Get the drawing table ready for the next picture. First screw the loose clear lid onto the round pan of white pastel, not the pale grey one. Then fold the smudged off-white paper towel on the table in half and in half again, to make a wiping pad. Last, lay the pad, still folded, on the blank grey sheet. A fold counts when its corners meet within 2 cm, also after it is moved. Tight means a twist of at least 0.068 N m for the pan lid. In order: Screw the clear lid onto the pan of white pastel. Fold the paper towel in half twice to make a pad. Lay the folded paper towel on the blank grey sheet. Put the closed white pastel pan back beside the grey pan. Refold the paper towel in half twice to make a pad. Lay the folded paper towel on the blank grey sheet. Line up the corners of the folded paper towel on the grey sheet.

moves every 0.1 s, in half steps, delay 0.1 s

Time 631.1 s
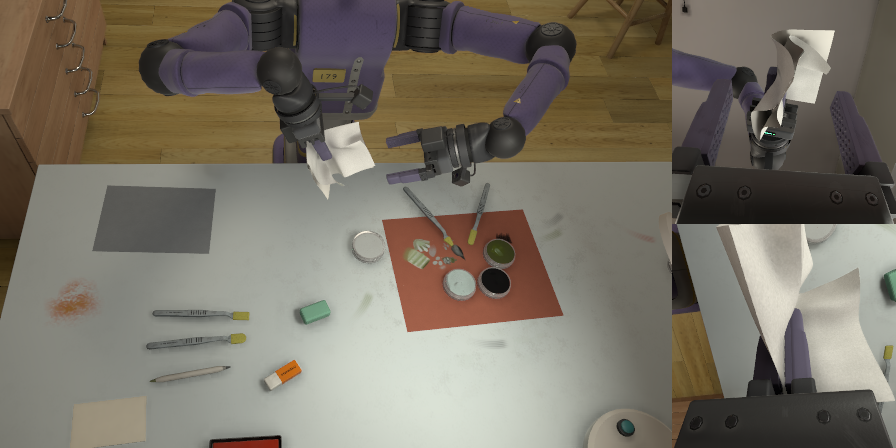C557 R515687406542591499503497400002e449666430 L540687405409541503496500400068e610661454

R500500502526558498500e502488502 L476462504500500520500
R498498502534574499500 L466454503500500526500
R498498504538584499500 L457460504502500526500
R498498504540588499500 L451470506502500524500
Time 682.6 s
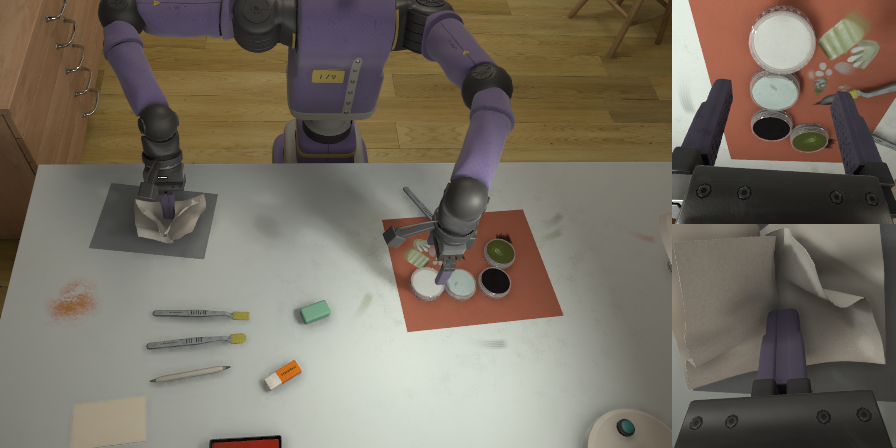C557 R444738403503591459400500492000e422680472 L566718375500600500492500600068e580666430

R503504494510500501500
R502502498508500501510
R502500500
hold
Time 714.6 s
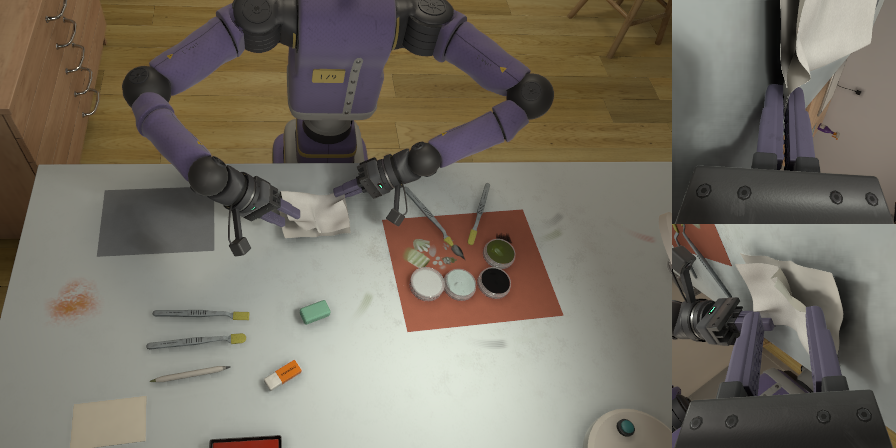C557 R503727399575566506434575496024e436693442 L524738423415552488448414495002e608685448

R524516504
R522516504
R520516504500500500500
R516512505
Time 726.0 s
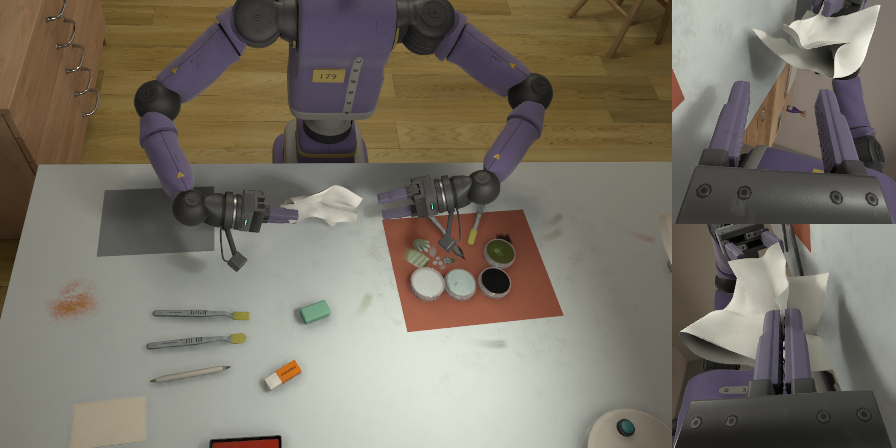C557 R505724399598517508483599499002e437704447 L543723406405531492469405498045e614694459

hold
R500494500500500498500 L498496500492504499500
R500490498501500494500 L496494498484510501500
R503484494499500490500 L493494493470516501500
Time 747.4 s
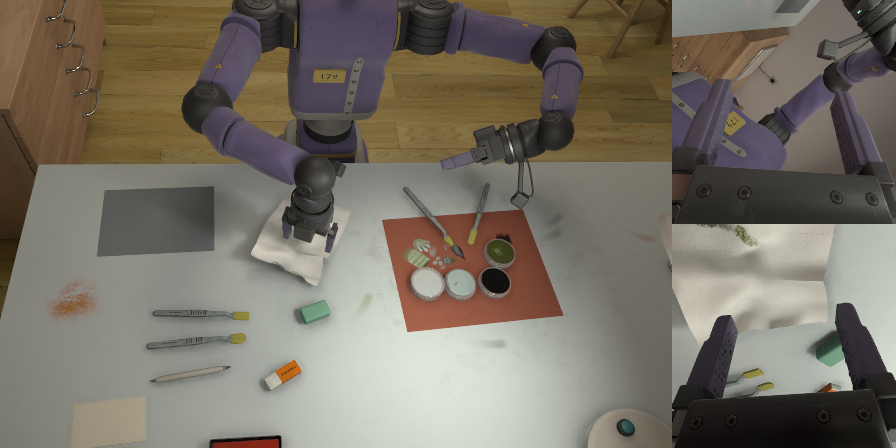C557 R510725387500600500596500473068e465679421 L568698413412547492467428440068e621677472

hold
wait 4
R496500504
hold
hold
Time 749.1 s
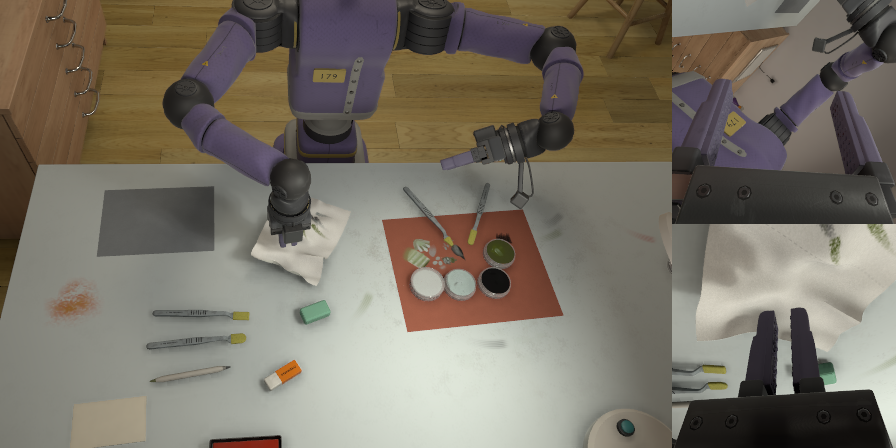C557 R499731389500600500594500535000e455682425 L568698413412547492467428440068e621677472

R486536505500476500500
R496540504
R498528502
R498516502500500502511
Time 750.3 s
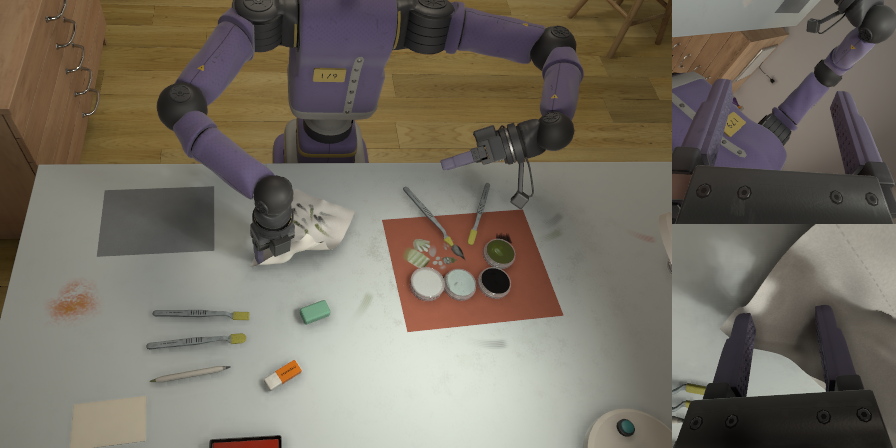C557 R493740387500600499588501548045e453685427 L568698413412547492467428440068e621677472

R486504497
R488504497500500500512
R486504495
R486504497
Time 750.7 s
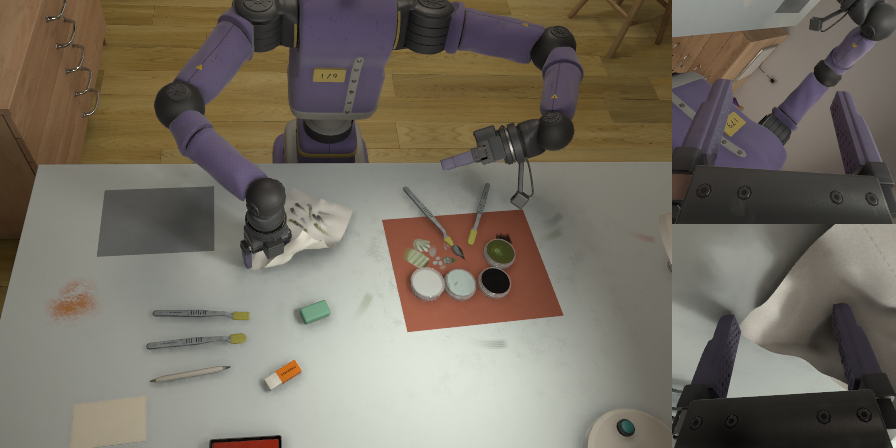C557 R491740386500600500587500549068e452685427 L568698413412547492466428440068e621677472

hold
R494504501
hold
hold
R496496502
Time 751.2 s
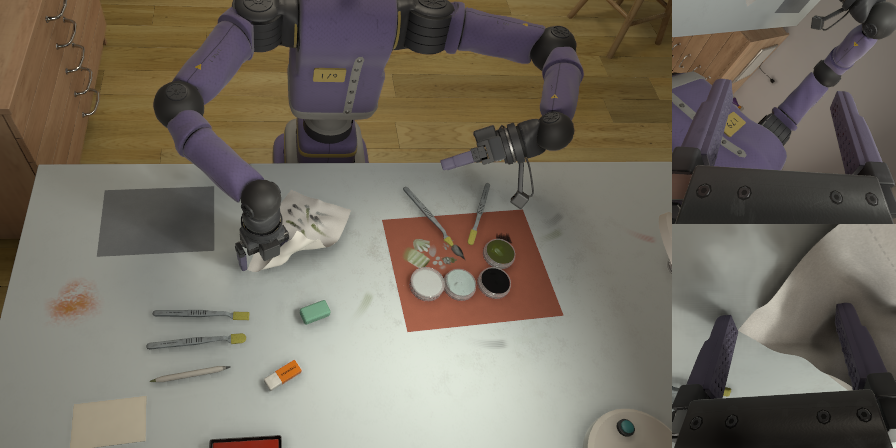C557 R490740385500600500587500549068e452685427 L568698413412547492467428440068e621677472

R496488502
R498472504
R501456506
R503446510
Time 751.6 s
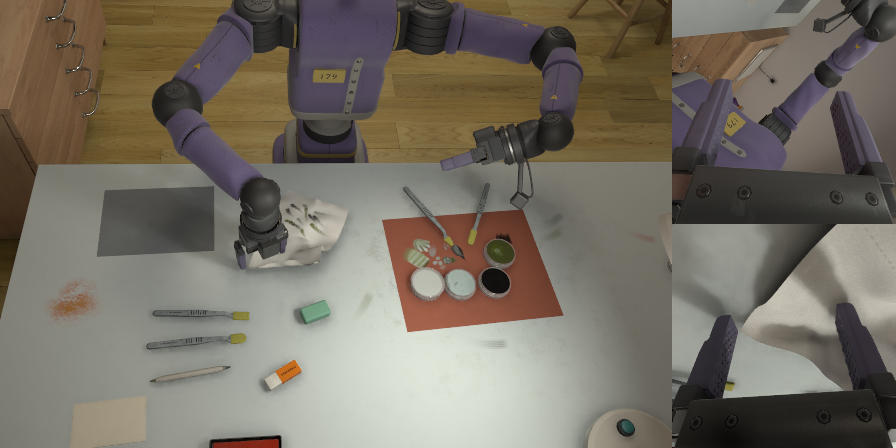C557 R489736385500600500587500549068e451683427 L568698413412547493466428440068e621677472

R505444512
R505446514
R505448516
R503460514
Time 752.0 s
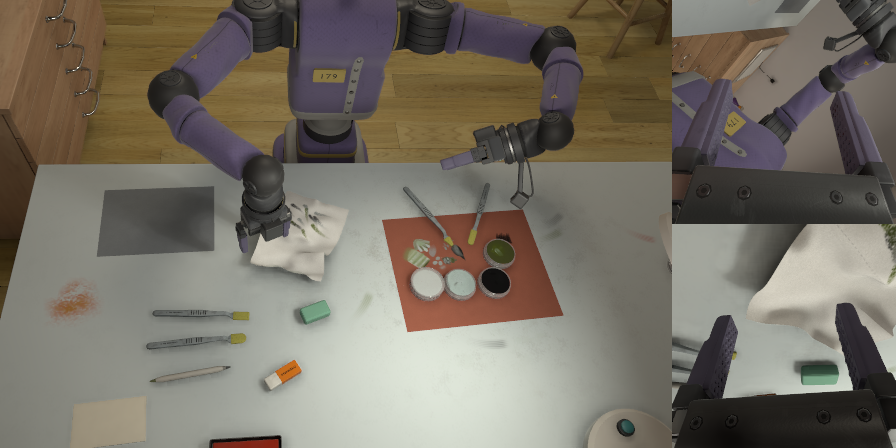C557 R491724388500600499587501548068e450678428 L568698413412547493466428440068e621677472

R501476508
R502488504
R500496504
hold
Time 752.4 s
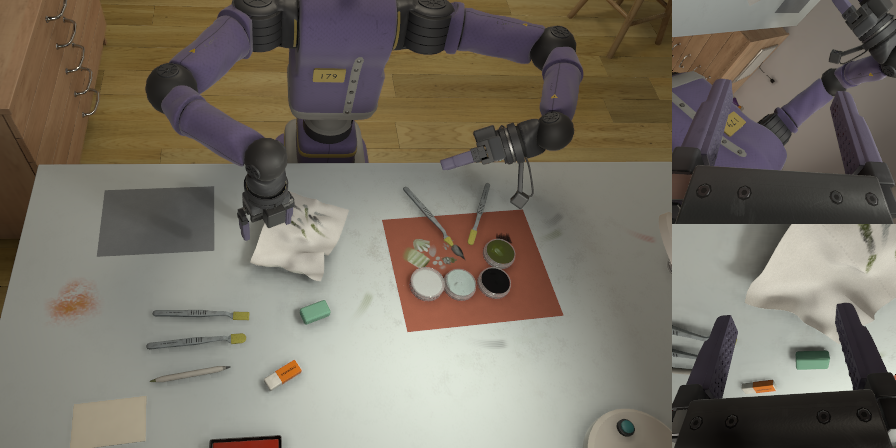C557 R492719389500600500587500548068e450676428 L568698413412547492466428440068e621677472

hold
R500500504500516498497
R499500506500536498500
R499502510500560500500
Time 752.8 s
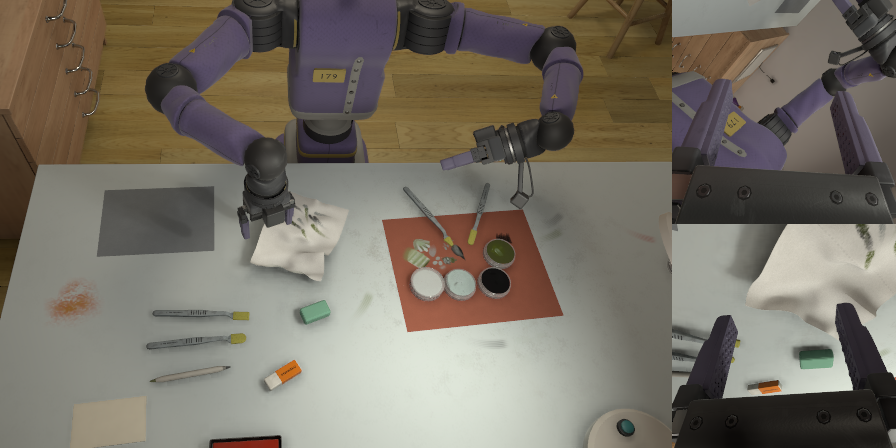C557 R492719389500600500593500536065e450676428 L568698413412547493466428440068e621677472

R501504512500584500494
R503504514500598500500
R503504514500604498500e500494500 L496500502500500500496
R501504514500606498500 L488504497503498494500
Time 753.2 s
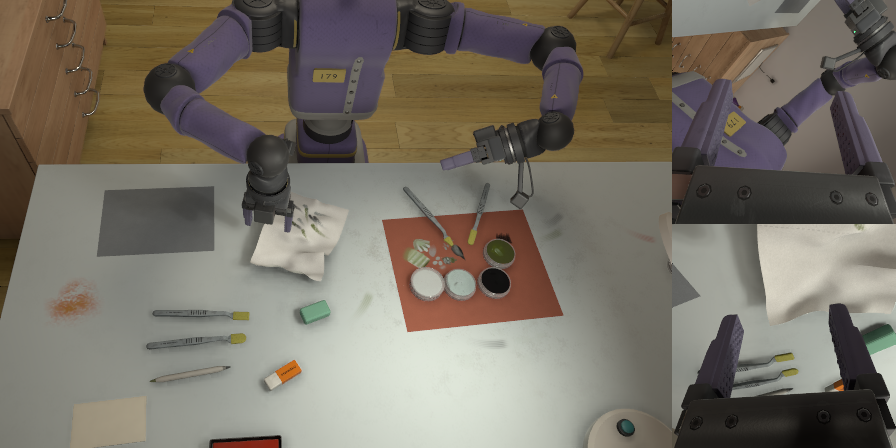C557 R492721392500600500594500466059e449676429 L568698413412547493467428440068e621677472

R501504514500606498494 L477510490507496487500
R501506514500608498500 L462520479512492475500
R501504514502608498500e500506498 L448528469519490466494e475470436
R503504516502606498500e502502498 L439532463522486460500
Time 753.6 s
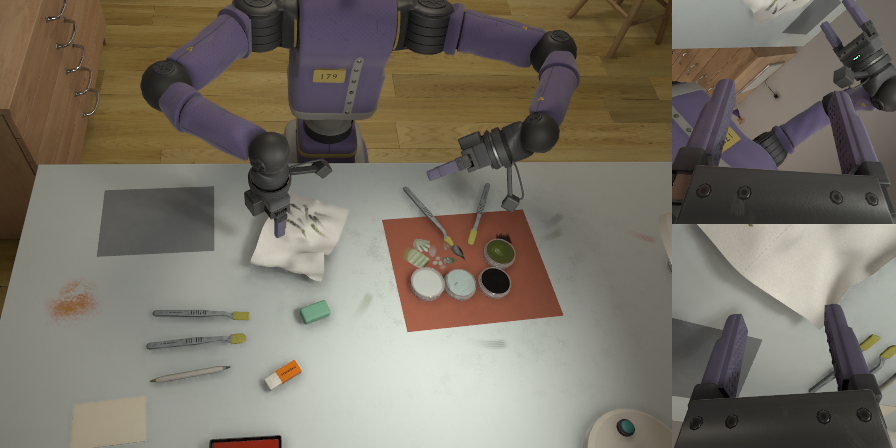C557 R493722394501600500538499408053e448677429 L560703408422562494458441431058e618673463

R503504516500606498495 L437534460520484458500
R501504516500606498500 L437534462518482457500
R501504514502606498500 L437534462518480455495
R503504514502606500500 L437532462516480455500
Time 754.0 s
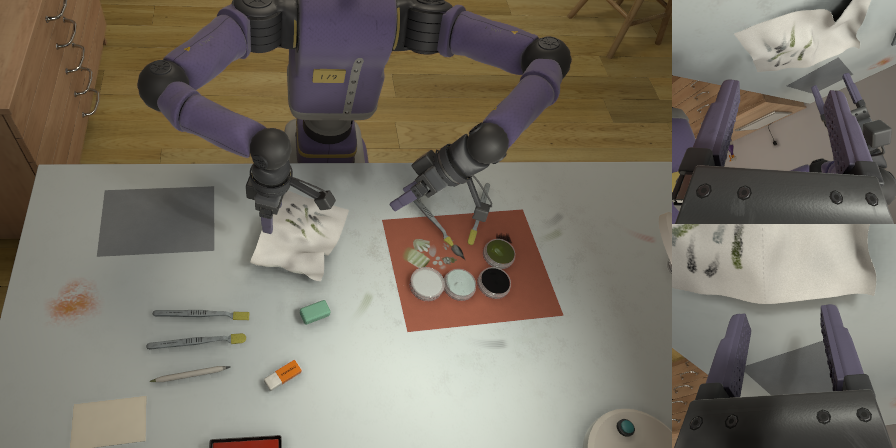C557 R494723397502600500459500409048e447677430 L546711399448585497453468418053e604664446

R503504514502606500494 L439532461512478457500
R503504514500606498500e500498500 L439532461510478457500
R505504516500608498500e498496502 L441532463510478457495
R503504516502608498500 L442530469507478460500
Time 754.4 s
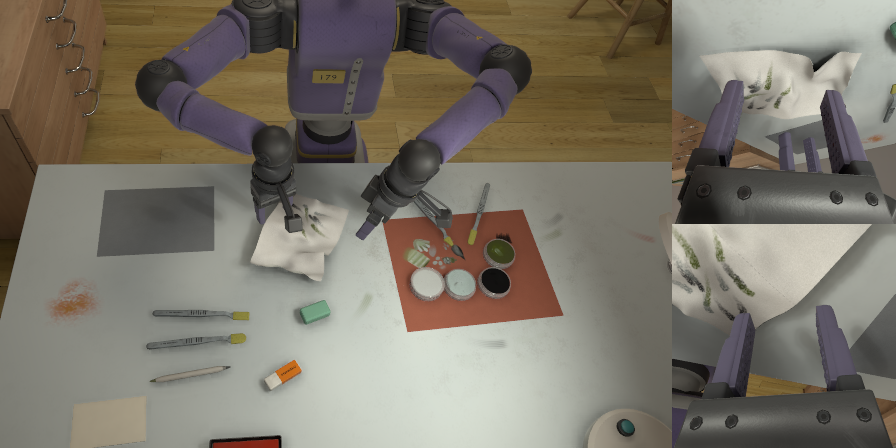C557 R494724400502600499405502468042e446677431 L532718389479598500460491409048e579659432

R503504514502606498494 L448526479505482466492
R505504514502606498500 L456524496502488478500
R507504517502606498500 L463522511501494490490
R507502517504606498500 L470520518
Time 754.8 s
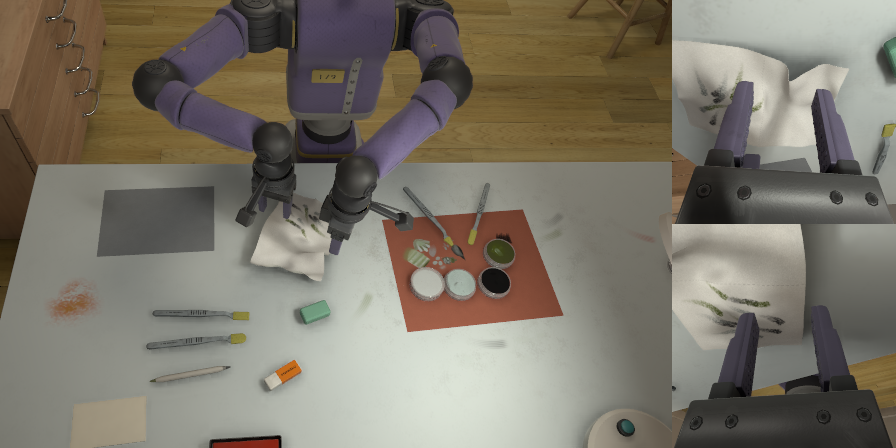C557 R495725403503600499412503548036e445678431 L522724387497600501468500405030e560663428

R505502514504600498500e500494500 L476518518
R503502508502562500500e506478497 L487510515
Re508468497 L497502508
R502498502500502500500e508464499 Le494508497
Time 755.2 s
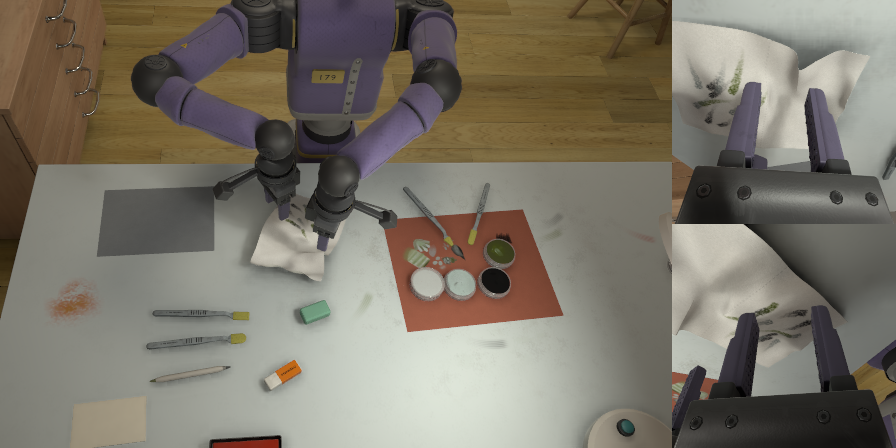C557 R495726404503600499444502583036e445673432 L518726389497600501468500405030e558664428

Re512460499
R502498504500508500494e512466499 L502500504
R503500508500546500500e510476499 L497500508
R503502512502584498500 L493504509
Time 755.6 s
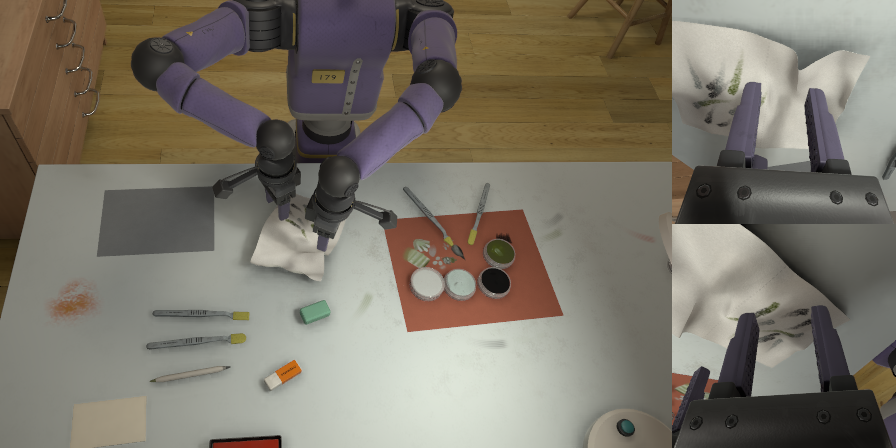C557 R496726405503600499458502591031e446666432 L518727390497600501468500405030e558664428

R505502514502598498500
R507504515504592498500e508492497
R509504513504566498500e534436501
R505502510502540500500e562396507
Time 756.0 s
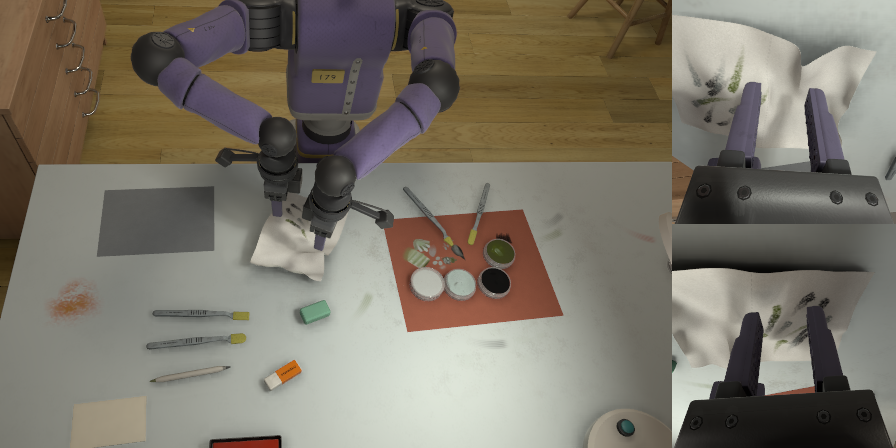C557 R497728408504600500521499598030e449659433 L517727390497600501468500405030e557664428

R498496502500526502500e557420509
hold
R498498502500502500500
hold
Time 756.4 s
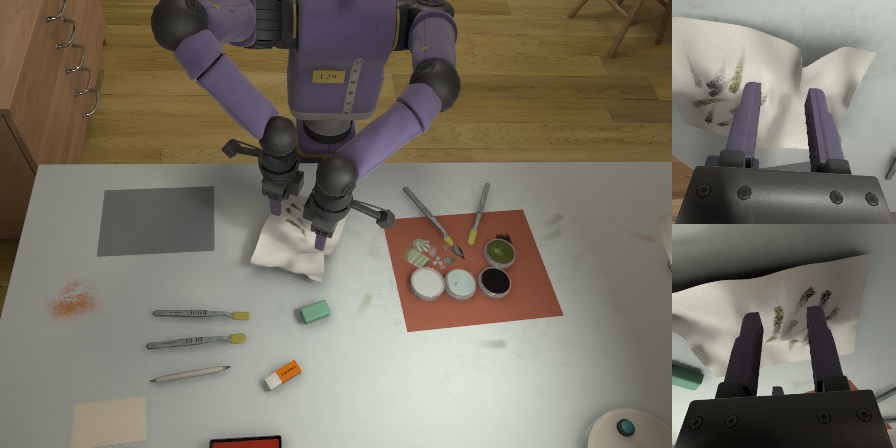C557 R496727408503600499532500595030e456648434 L517727390497600501468500405030e557664428

hold
hold
hold
R504498502 L505498506
R506498503 L507498507
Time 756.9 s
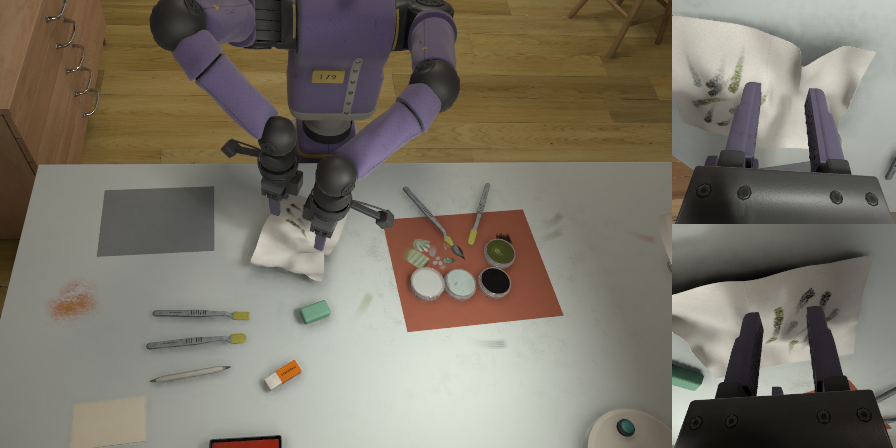C557 R496727408503600499532500595030e456648434 L517727390497600501468500405030e558664428

hold
hold
hold
R500502500500500500496 L502502504500500500496
R498504496500500500487 L503504506498500500487
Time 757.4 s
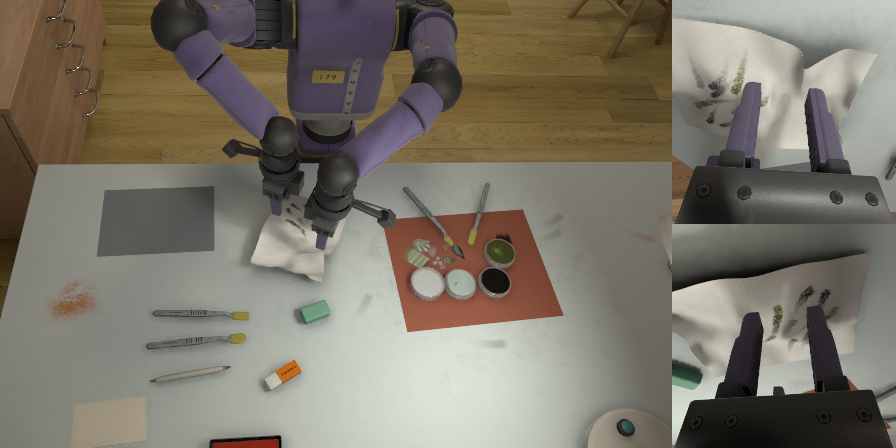C557 R497728407503600499532500595030e457648434 L518727390497600501468500405030e558664428

R497506490 L503508508
R497508486498500500483 L503508510500500500479
R497510484e499520488 L501510510
R495512486500500500492e497526486 L501512508500500500492
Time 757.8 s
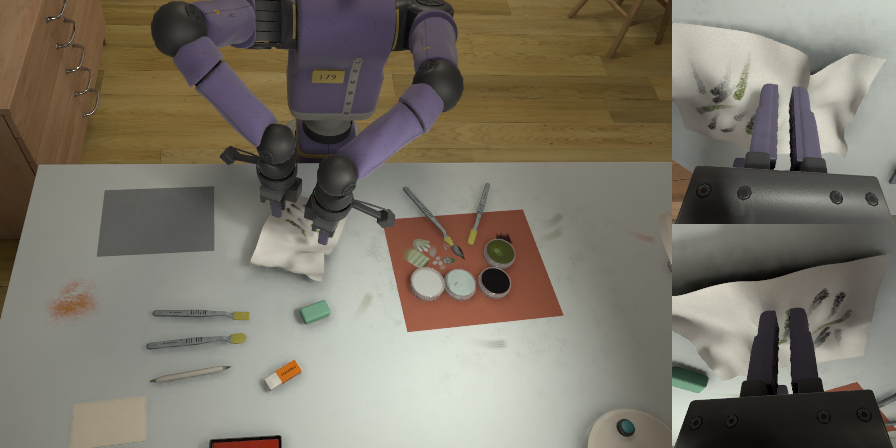C557 R496729404504600499532500595008e457650433 L518729392497600501468500405008e559664428

R495512486e499526486 L503512508
R497514488e499528486 L503514508
R499522494e497532486 L503522506
R498530500e495538486 L503528506
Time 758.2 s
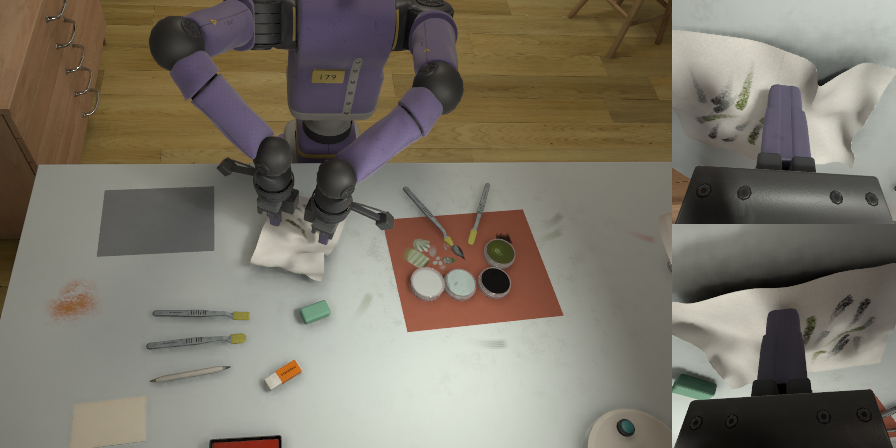C557 R495734401504600499532499595000e455656430 L518734393497600501468500405000e559666428

R500530502e495536488 L504530504
R500526504e495534490 L504528502
R500518504e495526494 L504518502
R500510504e494524496 L504510504
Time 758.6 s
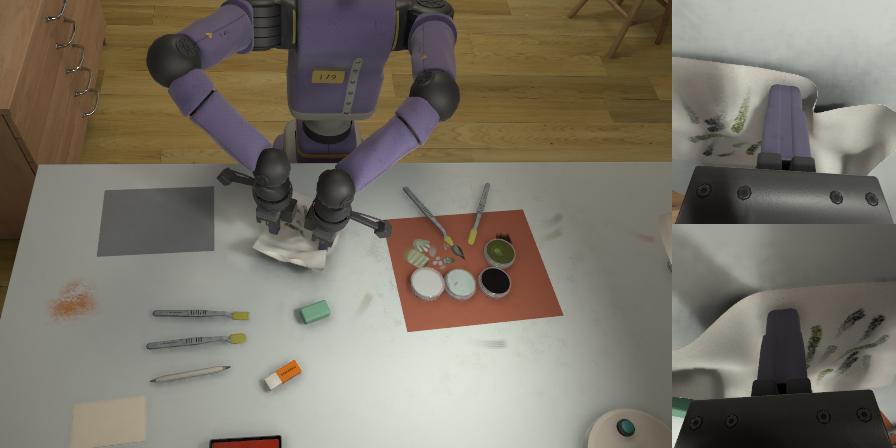C557 R494740401504600499532500595000e453663429 L518740393497600501468500405000e558669427

R498504502500498500500e494518497 L506504504500496500500
R498502500500494500500e496516498 L506502504500494500500
R496502498500488502500e496516498 L507502507500488500500
R494502496500484502500 L507502511500484500500
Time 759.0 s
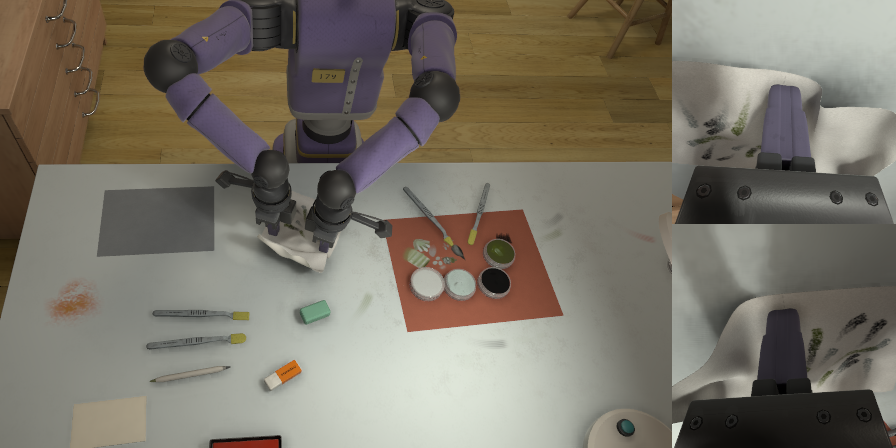C557 R494740400504600499527500596000e452666429 L519740393497600501473500404000e559669427

R497502494500480500500 L507502511500480500500
R497502494500478500500 L509502513500478500500
R495502494500480502500 L509502513500478500500
R497502494500482502500 L507502513502482500500
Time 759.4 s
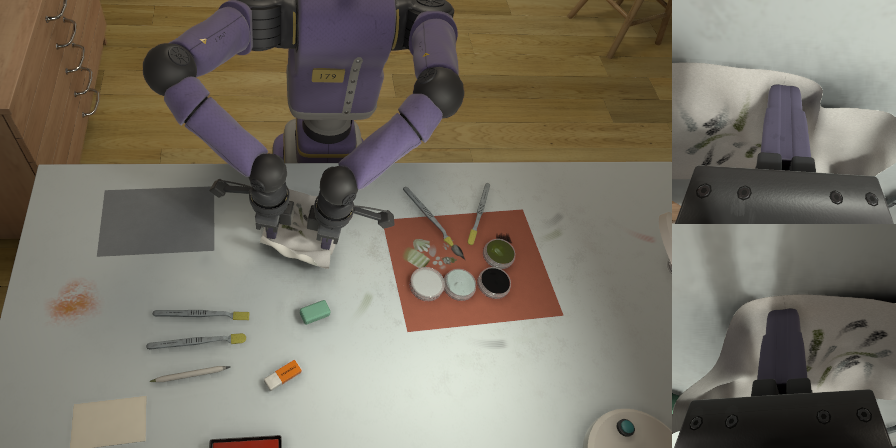C557 R493740398504600500512500599000e451667429 L519740395496600500488499401000e560667427

R498502496500486500500 L505502510502488498500
R498502498498492500511 L506502504500492498511
R498502496496498502500 L504502498496496500500
R499502492496500502523e502510496 L504502494494498499523
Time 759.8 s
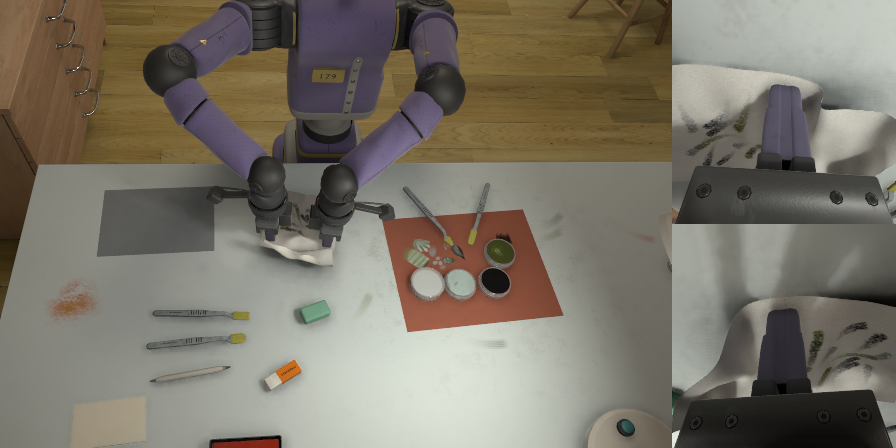C557 R493740397504600499506501600003e451667428 L520740395496600499495499400000e560666427

R499502490e502512496 L505502490498500500500
R499502492500500500517 L503502492502500500521
R499502490 L503502492
R499502490500500500511 L503502490500500500512
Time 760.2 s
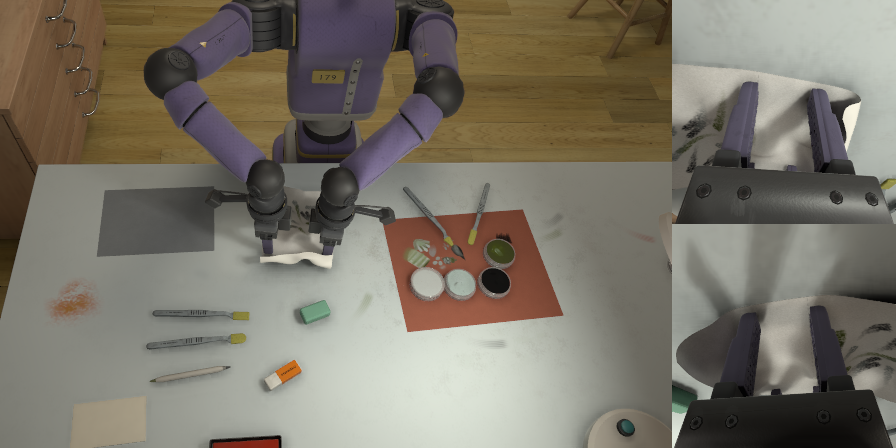C557 R492740394504600498506501600034e452669428 L520740393496600499495499400034e559667427

R499502490 L503502488
R499504490500500502512 L503502490500502500511
R499502488500498502500 L503502490
R499502490500498500511 L503502490500500500511
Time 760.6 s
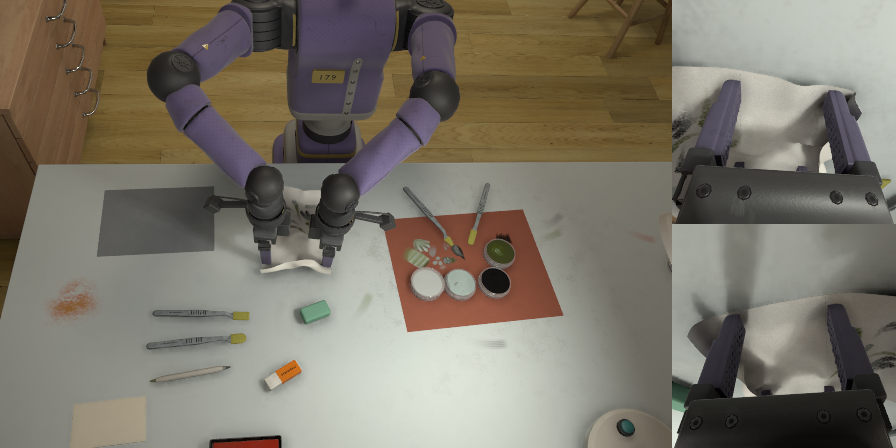C557 R492740391504600499506501600057e453669427 L520740390496600500494499400057e558670427

R499502490 L503502488
R501502492 L503502492
L504502494
R500502500 L504502498
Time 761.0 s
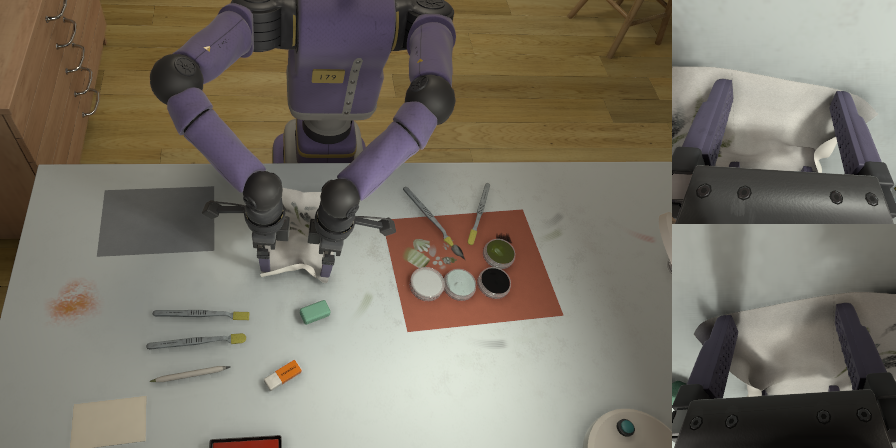C557 R492740389504600500505500600068e454670426 L520740388496600500495500400067e557671427

hold
R500502502500500502500
hold
hold
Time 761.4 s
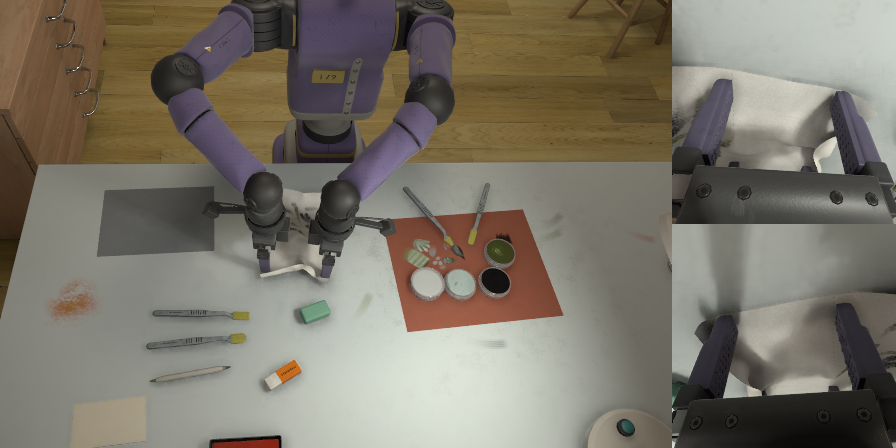C557 R492740389504600500506500600068e454670426 L520740388496600500495500400067e557672427

R498504502499500506500 L506502503499500494500
R496504502501500510500 L508504501499500488500
R494504501501502508500 L508504501499498490500
R492504503500504504500 L510504501500496496500e500516498
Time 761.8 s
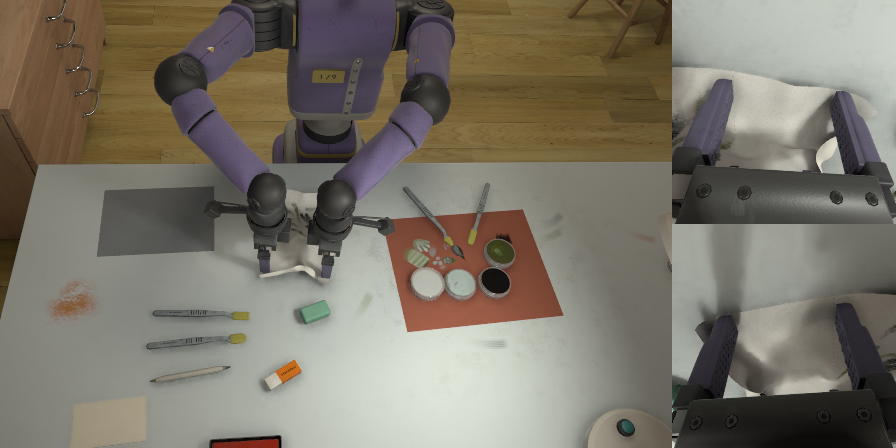C557 R492740389500600500506500600068e456670426 L520740387501600500495500400067e555672427

R492504503500504504500 L512504501500494498500
R492504503500506502500 L512504503500494498500
R492504503500506502500 L512504503500494498500
R492504503500506502500 L512504503500492498500
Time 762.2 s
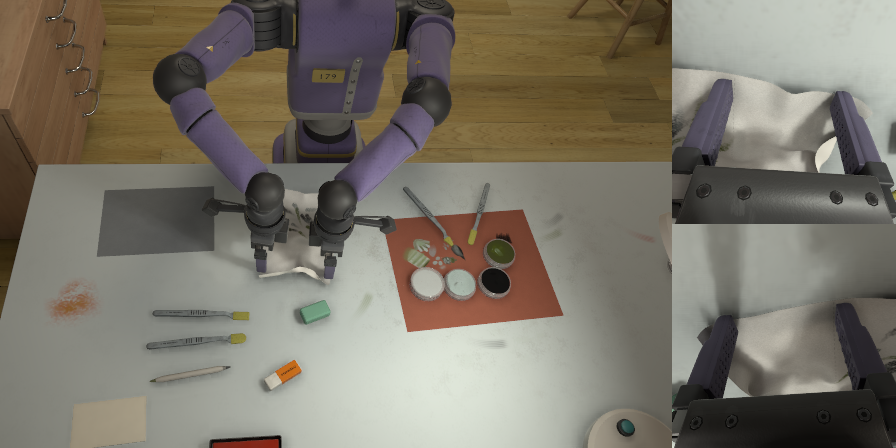C557 R490740389499600500510500599068e455669426 L521740387501600500499500400068e556672427

R492504503500506502500 L514504503
R492504503500506502500 L512504503500494500500
L510504501
R494504503500502502500 L510504503500496498500
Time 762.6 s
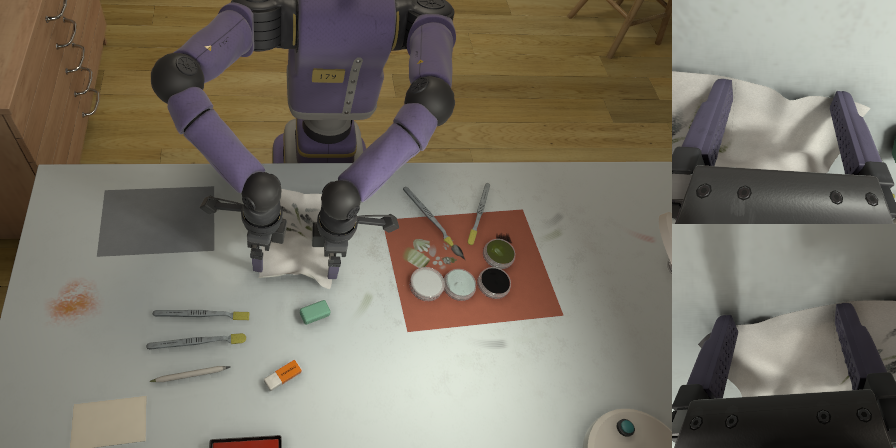C557 R489740389500600500514500599068e454669426 L522740387501600500503500400068e557672427

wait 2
R498504502
hold
R498502504 L506502503
R498492504 L506492503
R498478504 L504478504
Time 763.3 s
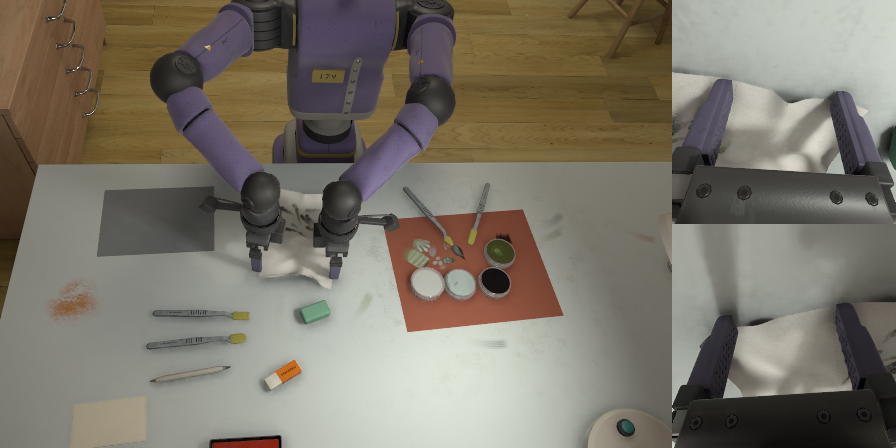C557 R489740389499600500515500599068e454669427 L523740387501600500504500400068e557672427

R501462506500500502500 L501462508
R507456513500498502500 L501454514498504500500
R514466527500492500500 L493466530500508502500
R519478538500488498500 L488480541500512502500
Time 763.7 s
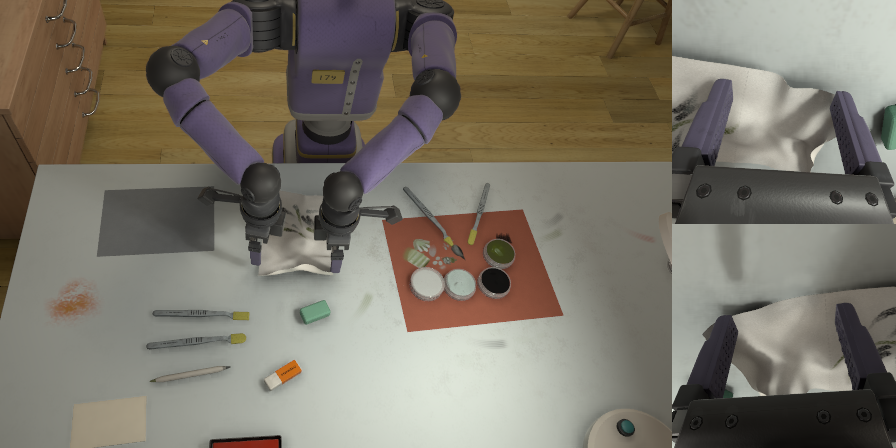C557 R489733391498600500513500599068e452665429 L522732389502600500502500400068e560665428

R517488536500488498500 L491488539500512502500
R514494529500490498500 L493494532500508502500
R509498517 L496498518
L499498506502502500500
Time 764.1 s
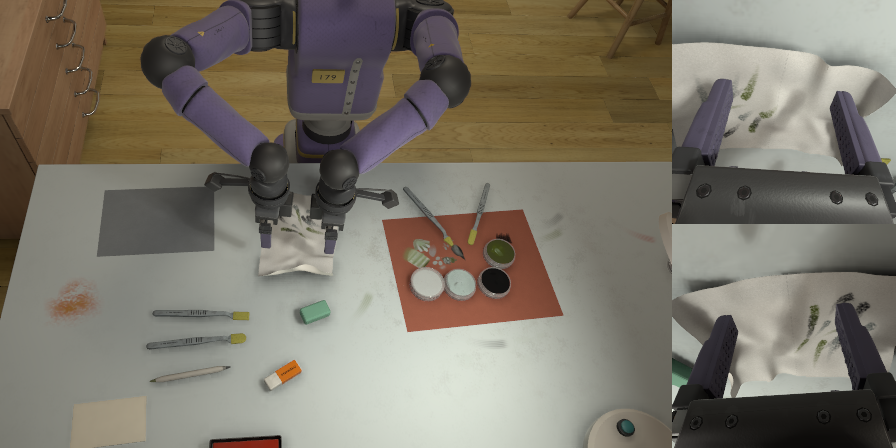C557 R493730397500600500505500600068e451663430 L520730396500600499495499400068e561661429

hold
hold
R502498504
hold
hold
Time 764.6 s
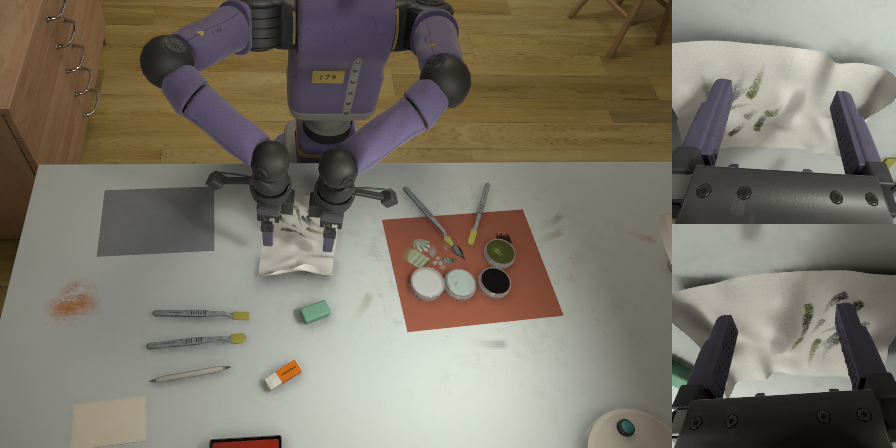C557 R493730398500600500505500600068e451663430 L520730396500600500495500400068e561662429

L500500502
hold
hold
hold
R506500499501500494492 L498500500499500506492
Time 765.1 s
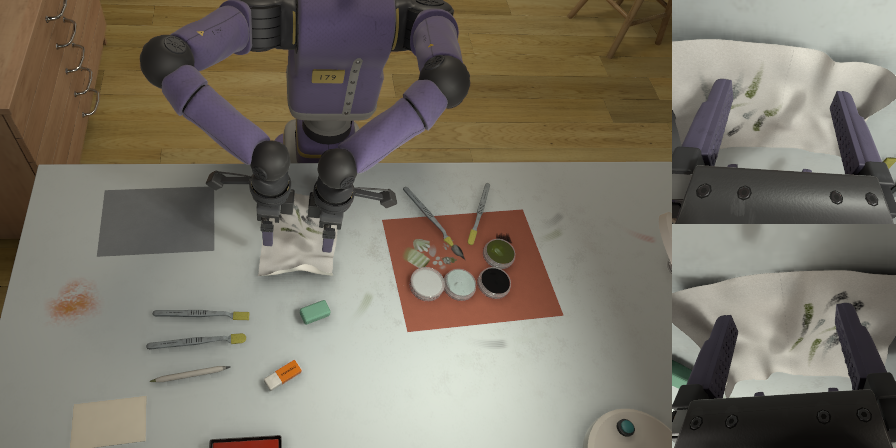C557 R493730397500600500505500600068e451663430 L520730396500600500495500400068e561662429

R511500493499500488474 L492500495499500514474
R517502487498500480500 L487500491500500522500
R521502484498500474474 L481502488502500526460
R521502484498500472500 L481502486502500528500
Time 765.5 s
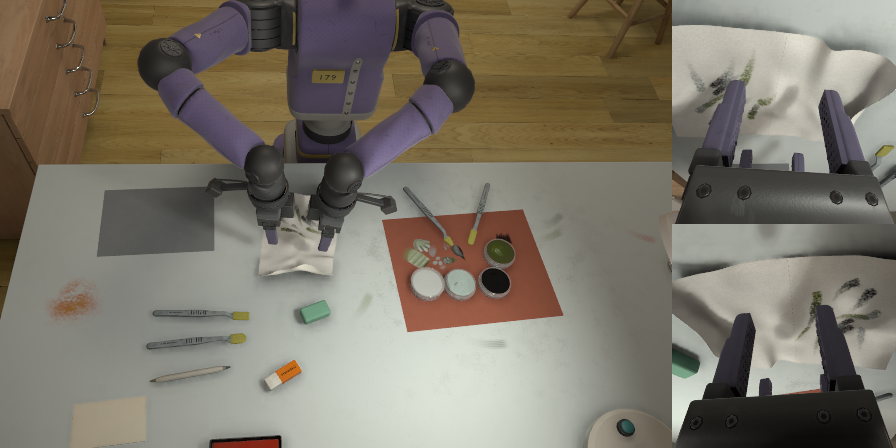C557 R496731394515599499505500600028e449667430 L516731393485599501495500400036e564665428

R521500484498500472481 L481502486500500528473
R521500484496500472500 L479500486500500528500
R521504484496500472490 L481502486502500528489
R521512488498500478500 L483512490502500522500
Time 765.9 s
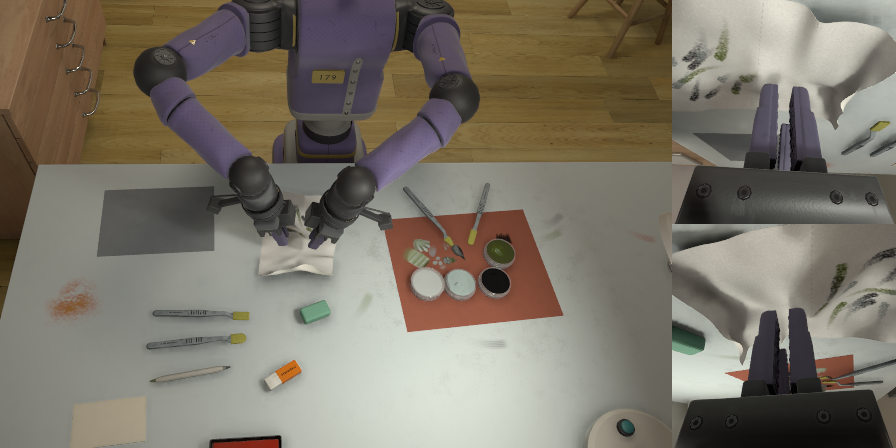C557 R500732390536593498505500600000e446672431 L511732389464593502494500400000e567671427

R519520492499500486500 L482520494501500514500
R514526495 L486526499499500508500
R512528499500500498500 L492530501
R508522503 L498522504
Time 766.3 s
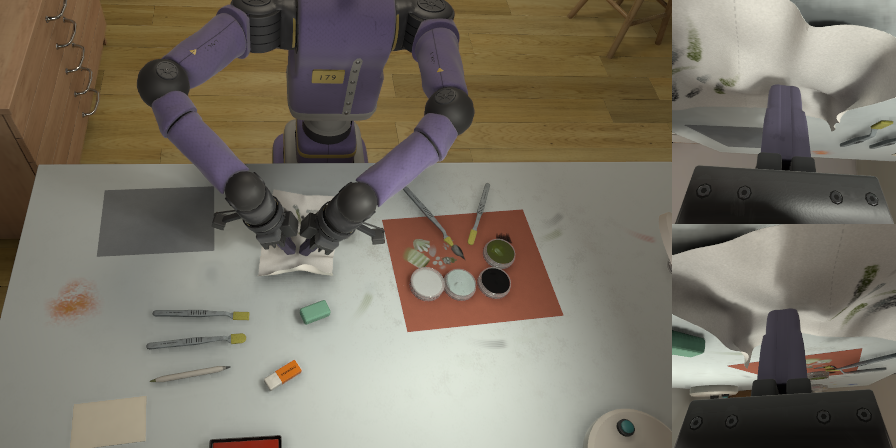C557 R503738388542591498505500600000e448676429 L508738388458591503494500400000e566677426

R504512502498500500512 L500512502498500500512
R502504498496502502500 L500504498496498500500
R501500494496502502524 L501502494496498500524
R499500490 L501502490
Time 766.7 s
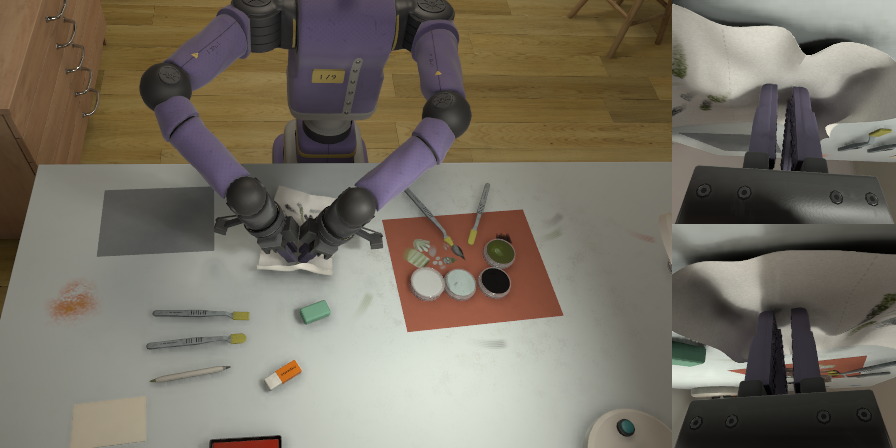C557 R504739387543590496506502600023e448677429 L508739387457590500495498400023e565679426

R499500490500500502513 L503502490500500498513
R499500490502500502500 L503500490
R499502490502500502513 L503500492502500498512
R499500490 L503500490
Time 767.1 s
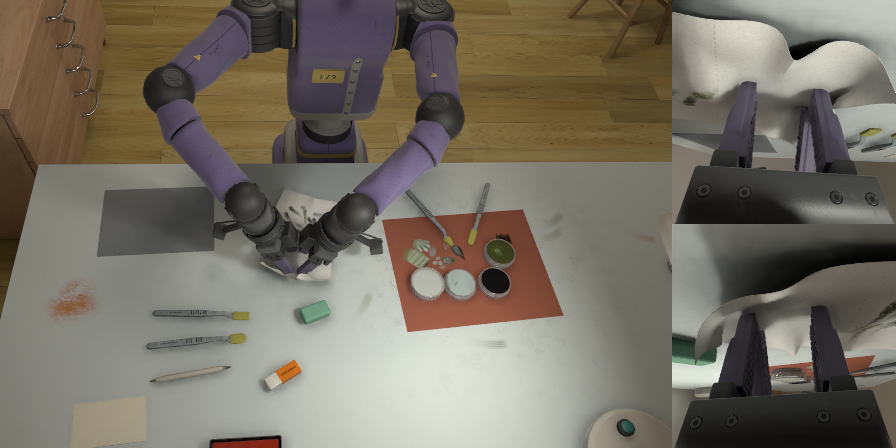C557 R503739384542591497506501600048e450678428 L508739383457590501495499400047e562681426

R499502490500500500513 L503500492500500498513
R499502488 L505500490
R499500492 L505500492
R498500496
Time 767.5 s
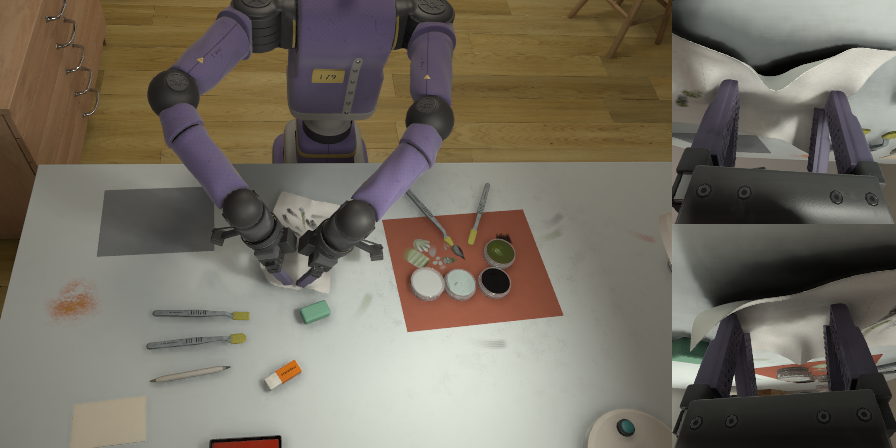C557 R503739381543590497506500600060e452679427 L508739381458591501495499400060e558682426

hold
R500500502 L504500504
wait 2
R496500504500500504500 L508500505
R492500503499500506500 L512500503498502496500
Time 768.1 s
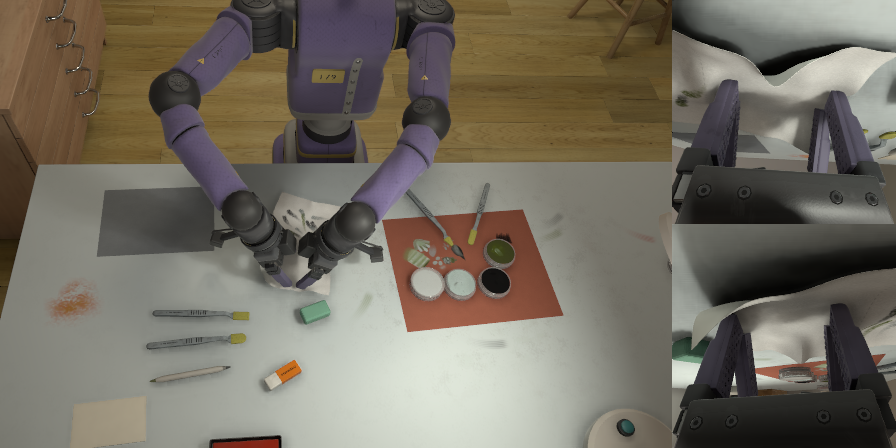C557 R502739381542591497506501600060e452679427 L508739380458591501495499400060e558683426

R488502505499500508500 L516500503499502492500
R481502506501500510500 L520500504499500490500
R477502508501500512500 L522500502499500488500
R475502508501500514500 L522500500499500486500
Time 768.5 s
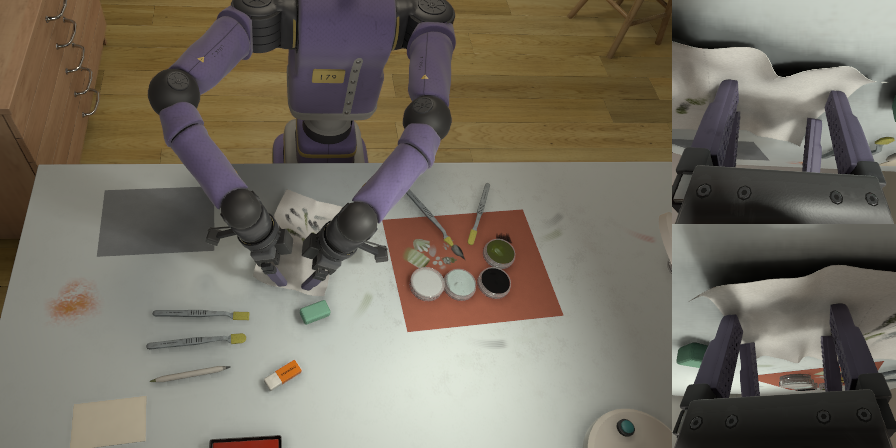C557 R499739381537593497506500600060e451677427 L511739380464593501495500400060e558682426

R475502508501500514500 L524500500499500486500
R477502508501500514500 L526500500497500488500
R477502510499500514500 L526500502497500488500
R477502510499500514500 L524500502499500488500
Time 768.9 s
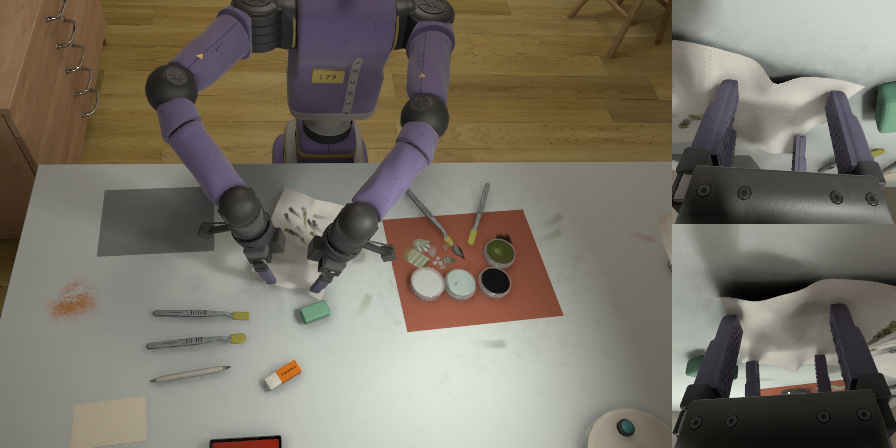C557 R494739382528596498506501600060e450676428 L516740379473596501495499400060e557681426

R477502508501498514500 L522500502499500488500
R481502506501498512500 L520500502499502490500
R490502505 L514500503499502494500
hold
